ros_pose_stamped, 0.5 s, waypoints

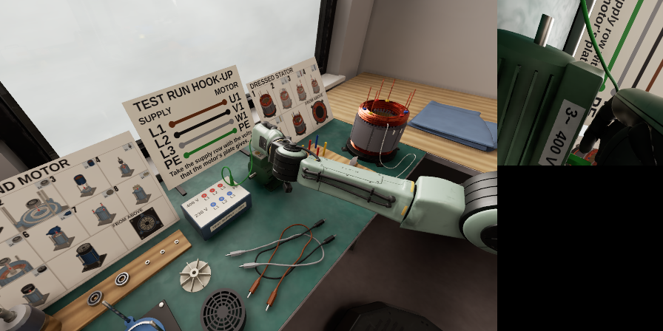R 703 -39 946, 32 -90 -28, 94 34 -1, 9, tips 23 36 129, 24 77 130, 8 52 87, -13 49 78. Camera 272 431 1362, 60 -47 -65, -66 -75 -7
pose: {position: {x: 0.7034, y: -0.0386, z: 0.9456}, orientation: {x: 0.459, y: 0.657, z: -0.349, w: 0.486}}
gripper: {position: 0.0092}
thumb: {thumb_x: 0.0229, thumb_y: 0.0363, thumb_z: 0.1289}
index: {index_x: 0.0237, index_y: 0.0767, index_z: 0.1302}
middle: {middle_x: 0.0079, middle_y: 0.0524, middle_z: 0.0871}
ring: {ring_x: -0.0134, ring_y: 0.0491, ring_z: 0.0783}

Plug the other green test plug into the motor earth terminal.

pose: {position: {x: 0.7024, y: -0.0378, z: 0.9644}, orientation: {x: 0.489, y: 0.691, z: -0.309, w: 0.434}}
gripper: {position: 0.0079}
thumb: {thumb_x: 0.0224, thumb_y: 0.0369, thumb_z: 0.1285}
index: {index_x: 0.0230, index_y: 0.0762, index_z: 0.1307}
middle: {middle_x: 0.0079, middle_y: 0.0529, middle_z: 0.0932}
ring: {ring_x: -0.0135, ring_y: 0.0489, ring_z: 0.0796}
